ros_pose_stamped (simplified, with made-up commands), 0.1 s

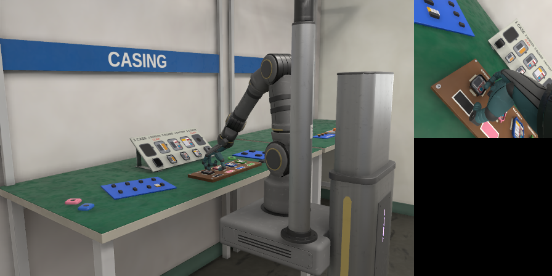R 417 -101 21, -9 -1 -100, 99 9 -9, 23, tips 13 14 90, 14 64 91, 5 36 62. Base. Camera -432 948 364, 64 -76 -15, -77 -64 -2
pose: {position: {x: 0.4173, y: -0.1013, z: 0.0207}, orientation: {x: -0.674, y: -0.737, z: 0.032, w: 0.030}}
gripper: {position: 0.0231}
thumb: {thumb_x: 0.0133, thumb_y: 0.0142, thumb_z: 0.0905}
index: {index_x: 0.0136, index_y: 0.0636, index_z: 0.0908}
middle: {middle_x: 0.0050, middle_y: 0.0362, middle_z: 0.0624}
base: {forward: 0.0000, left: 0.0000, turn_left: 0.000}

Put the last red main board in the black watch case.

pose: {position: {x: 0.4173, y: -0.1032, z: 0.0226}, orientation: {x: -0.674, y: -0.737, z: 0.033, w: 0.030}}
gripper: {position: 0.0230}
thumb: {thumb_x: 0.0132, thumb_y: 0.0142, thumb_z: 0.0905}
index: {index_x: 0.0131, index_y: 0.0642, index_z: 0.0918}
middle: {middle_x: 0.0050, middle_y: 0.0362, middle_z: 0.0625}
